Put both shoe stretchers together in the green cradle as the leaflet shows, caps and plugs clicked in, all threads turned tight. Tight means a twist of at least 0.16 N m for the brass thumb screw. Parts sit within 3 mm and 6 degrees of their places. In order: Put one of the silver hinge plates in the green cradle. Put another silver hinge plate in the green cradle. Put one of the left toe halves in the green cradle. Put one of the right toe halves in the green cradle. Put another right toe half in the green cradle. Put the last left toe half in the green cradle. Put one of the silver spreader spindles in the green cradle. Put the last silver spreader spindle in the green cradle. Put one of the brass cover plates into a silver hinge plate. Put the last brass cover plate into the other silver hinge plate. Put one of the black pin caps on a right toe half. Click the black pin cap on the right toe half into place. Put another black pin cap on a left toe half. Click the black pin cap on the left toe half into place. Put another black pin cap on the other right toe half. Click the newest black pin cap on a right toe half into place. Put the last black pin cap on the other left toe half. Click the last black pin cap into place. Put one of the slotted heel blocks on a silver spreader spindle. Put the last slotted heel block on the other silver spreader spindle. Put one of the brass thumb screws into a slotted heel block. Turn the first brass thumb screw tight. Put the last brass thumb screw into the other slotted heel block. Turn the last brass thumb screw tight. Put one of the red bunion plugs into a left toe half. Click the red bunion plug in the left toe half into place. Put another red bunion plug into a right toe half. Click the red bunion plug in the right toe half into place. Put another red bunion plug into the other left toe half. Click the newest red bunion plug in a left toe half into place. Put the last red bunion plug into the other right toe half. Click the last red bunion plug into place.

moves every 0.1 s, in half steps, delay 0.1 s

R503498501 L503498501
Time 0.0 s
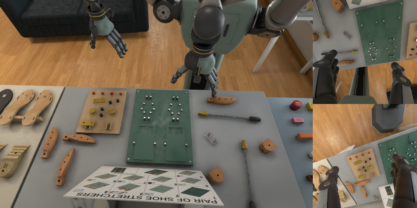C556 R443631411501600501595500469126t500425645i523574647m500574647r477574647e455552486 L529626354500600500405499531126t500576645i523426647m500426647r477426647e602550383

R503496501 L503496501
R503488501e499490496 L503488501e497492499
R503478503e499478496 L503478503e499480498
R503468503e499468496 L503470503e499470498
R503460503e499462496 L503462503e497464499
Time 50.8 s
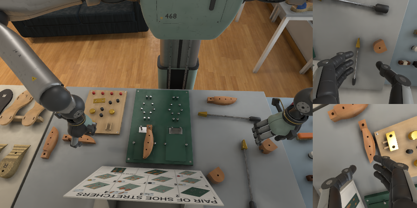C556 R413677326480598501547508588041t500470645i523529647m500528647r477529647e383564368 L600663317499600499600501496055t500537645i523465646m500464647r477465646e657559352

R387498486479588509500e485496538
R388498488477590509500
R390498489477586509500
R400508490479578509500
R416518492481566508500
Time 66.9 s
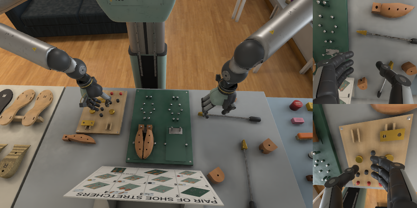C556 R430679370516599499402516508028t500476645i523522646m500522646r477522646e353573377 L556663347499600499600501495055t500537645i523465646m500464647r477465646e613559381

L509506525500524500500i500501501m500501500r500501501
L517512540500544500500t500494499i500503500m500503499r500503500
L525518551498560500500t500498500i500502500m500502500r500502500
L530524563498574500500t500498500m500502500
L533526570500582500500t500501500
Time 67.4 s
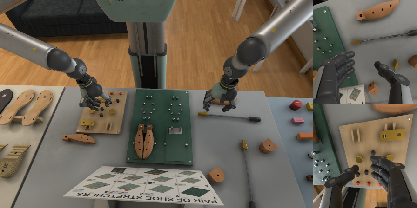C556 R430679370516599499402517508028t500476645i523522646m500522646r477522646e353572377 L562668358499600499587501452048t500533644i523468647m500468646r477468647e619562392

L535528572500586500500
L533528572498586500500
L533526574498588500500
L533526572498586498500
L530532565498576498500
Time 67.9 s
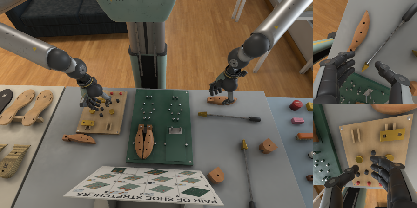C556 R430679370516599499402517508028t500476645i523522646m500522646r477522646e353572377 L572676378499600499524499403048t500534644i523468647m500468646r477468647e624565415

L525538551500562500500
L514536531500538500500
L506528513500516500500
L500514502500504500500
hold
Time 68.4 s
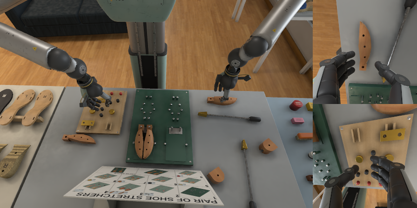C556 R430679370516599499402516508028t500476645i523522646m500522646r477522646e353572377 L576684384499600499493499400048t500534644i523468647m500468646r477468647e624565419

hold
L499498504
hold
hold
hold
L498514502
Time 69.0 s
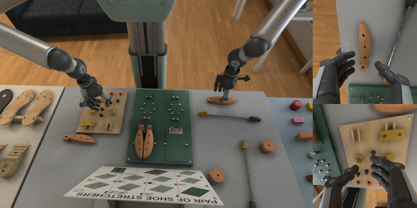C556 R430679370516599499402516508028t500476645i523522646m500522646r477522646e353572377 L576684385499600499493499400048t500534644i523468647m500468646r477468647e624565419

L499530504
L499540504
L499544504500500498500
L499538504e494516470
L500528504e494518487
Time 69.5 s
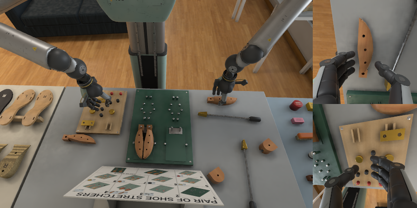C556 R430679370516599499402516508028t500476645i523522646m500522646r477522646e353573377 L575694385500600500493500400048t500534644i523468647m500468646r477468647e623568410

L499514504
hold
hold
L500498502
hold
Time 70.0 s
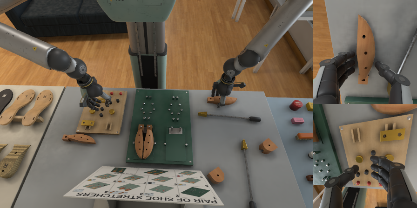C556 R430679370516599499402517508028t500476645i523522646m500522646r477522646e353573377 L575697385500600499493499400048t500534644i523468647m500468646r477468647e623570410

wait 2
Lt500497500i500504500m500503500r500504500
L498500500t500496500i500505500m500505500r500505500
Li500505500r500505500
Lt500496500i500505500m500505500r500505500
L500498502t500496500i500505500m500505500r500505500
Lt500496500i500505500m500505500r500505500
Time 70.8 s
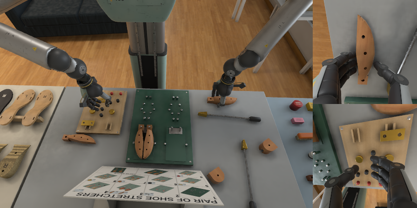C556 R430679370516599499402517508028t500476645i523522646m500522646r477522646e353573377 L575697385500600499493499400038t500530644i523474647m500474646r477474647e623570410

Lt500496500i500505500m500505500r500505500
Lt500496500i500505500m500505500r500505500
Lt500501500i500500499m500505500r500505500
Li500500499m500505500r500502500
Lm500505500r500500499
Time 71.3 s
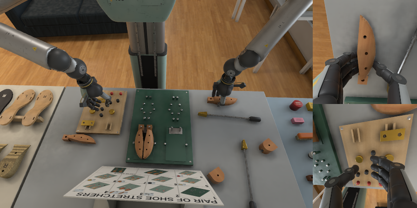C556 R430679370516599499402517508028t500476645i523522646m500522646r477522646e353573377 L575697385500600499493499400029t500528645i523477647m500481647r477480647e623570410

Lm500499500r500501500
Lt500488497i500506499m500504498r500506498
Lt500478493i500510498m500509497r500511497
L498490502t500481494m500509497r500510497
L498474502t500480493i500511497m500510497r500511497
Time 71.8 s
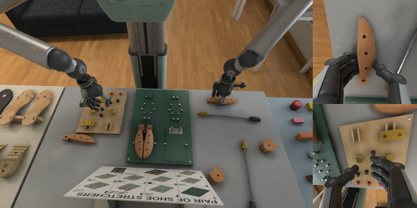C556 R430679370516599499402516508028t500476645i523522646m500522646r477522646e353573377 L575696385500600499493499400026t500525644i523478646m500482646r477482646e623569410

L498456500t500480493i500512496m500511496r500511496
L496442499500502500500t500479492i500513496m500512496r500512496
L487436494500508500500t500476490i500515495m500514495r500514495
L476432485500514500500t500473489i500516495m500515495r500515495
L460436469500526500500t500471488i500517494m500516494r500516494
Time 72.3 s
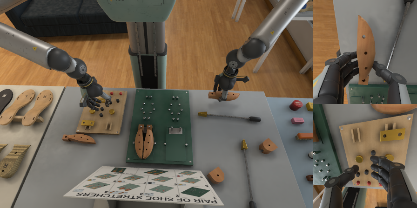C556 R430679370516599498402516508028t500476645i523522646m500522646r477522646e353573377 L573681383499600499487499401025t500525644i523478646m500483646r477483646e624565417

L441450449500542500500
L421468433502556500500t500472488
L410486423502564498500e457528346
L401496418500568498500
L401498420500568500500
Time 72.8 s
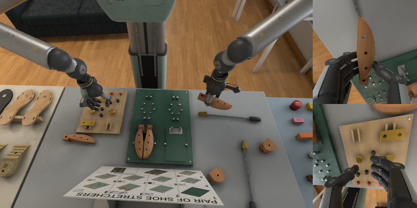C556 R431679370516599499402516508028t500476645i523522646m500522646r477522646e353573377 L551674365500600500439500421025t500525644i523478646m500483646r477483646e615571385

L402498422500568500500
L402498422498568500500
L402498422498568500500e405502399
L399498418500568500500
L408504423500562500500
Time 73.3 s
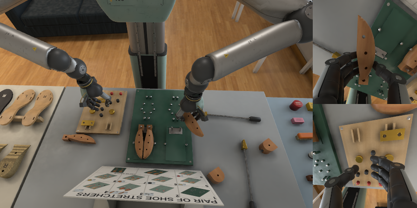C556 R430679370516599499402516508028t500476645i523522646m500522646r477522646e353572377 L523674343500600500403500474025t500525644i523478646m500483646r477483646e589573355

L419516433498556500500
L444524453498540502500
L475530481498518502500
L496526497498506500500
L502512504
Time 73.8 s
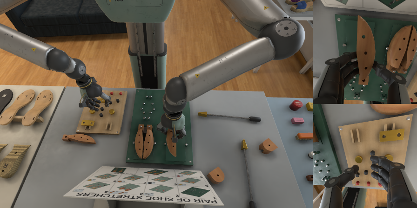C556 R430679370517599499402517508028t500476645i523522646m500522646r477522646e353573377 L510680332500600500400500505025t500525644i523478646m500483646r477483646e575577347

hold
hold
hold
L502498502
hold
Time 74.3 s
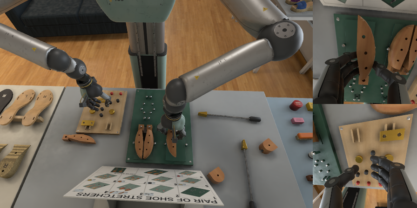C556 R430679370517599499402517508028t500476645i523522646m500522646r477522646e353573377 L510681332500600500400500504025t500525644i523478646m500483646r477483646e575577348

hold
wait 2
L502506502498504498500
L504512500496506497500
L502514502
L500512502
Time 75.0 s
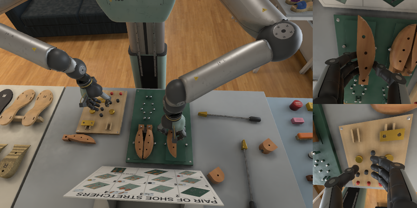C556 R430679370517599499402517508028t500476645i523522646m500522646r477522646e353573377 L511683332501600498400501507025t500525644i523478646m500483646r477483646e574578347

L500508502498500500500
hold
hold
hold
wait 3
L500512502
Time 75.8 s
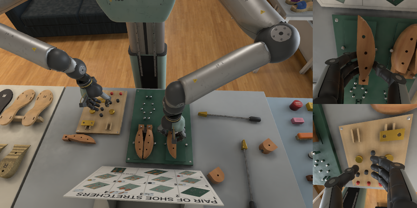C556 R430679370517599499402517508028t500476645i523522646m500522646r477522646e353573377 L511684332501600497400501507025t500525644i523478646m500483646r477483646e574579347

L500528504i500518493
L500534504
L500528502
L502516502
hold
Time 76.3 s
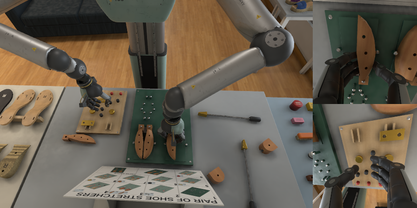C556 R430679370517599499402517508028t500476645i523522646m500522646r477522646e353573377 L510691332501600497400502507025t500525644i523479646m500483646r477483646e572583348

hold
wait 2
Lt500485495i500509497m500508497r500508497
Lt500501500i500501500m500501500r500501500
Li500499500m500499500r500499500
hold
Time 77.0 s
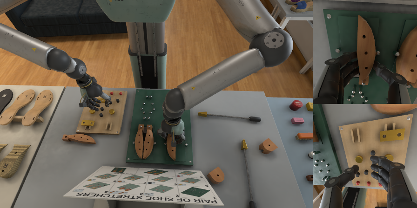C556 R430679370517599499402517508028t500476645i523522646m500522646r477522646e353573377 L511692332501600497400501507028t500528645i523478646m500482647r477482646e572583348

Lt500499500i500499500m500499500r500499500
Lt500500499i500499500m500499500r500499500
Lt500504500i500495500m500495500r500495500
Li500496500
Lm500497500r500497500
Lm500495500r500495500
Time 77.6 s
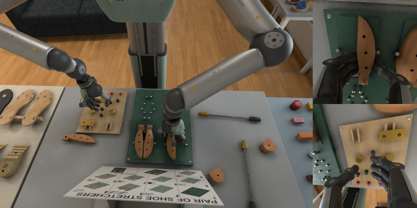C556 R430679370517599499402517508028t500476645i523522646m500522646r477522646e353573377 L510692332501600497400501507036t500531644i523473647m500477647r477477646e572583348

Lt500500501i500499500m500495500r500495500
Lt500499500
hold
L502500504t500499500
hold
hold
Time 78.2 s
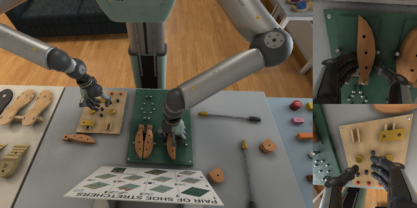C556 R430679370517599499402517508028t500476645i523522646m500522646r477522646e353573377 L511692332501600497400501507041t500530645i523472647m500472647r477472647e573583348

L500498502
hold
L500490502
L500476502
L500458502
L502442502
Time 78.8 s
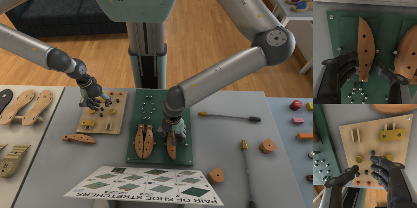C556 R430679370517599499402517508028t500476645i523522646m500522646r477522646e353573377 L511687332501600497400501507040t500530645i523472647m500472647r477472647e574580348

L502440502
L500454502
L500474502
L500488502
Le496492497
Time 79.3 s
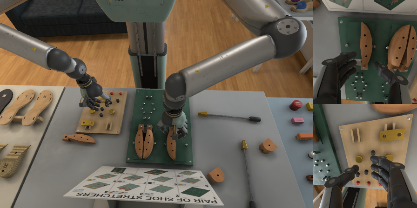C556 R430679370517599499402517508028t500476645i523522646m500522646r477522646e353573377 L511677332501600497400501507040t500530645i523472647m500472647r477472647e575575347

hold
hold
B499504500
B497514500
B494529500
